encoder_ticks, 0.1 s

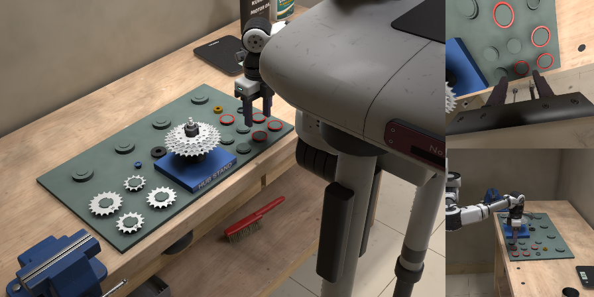R joints 92 93 -84 126 96 -93 40, 580 -183 83, 0 1 -100, -9 -100 -1, 52. Torso joints 662. Base. Camera -149 628 840, 57 -54 -62, -71 -70 -6
3092,3102,1092,3483,3140,993,2500,52,662,0,0,2048

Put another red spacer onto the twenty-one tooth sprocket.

3100,3086,1065,3486,3108,1004,2493,52,662,0,0,2048
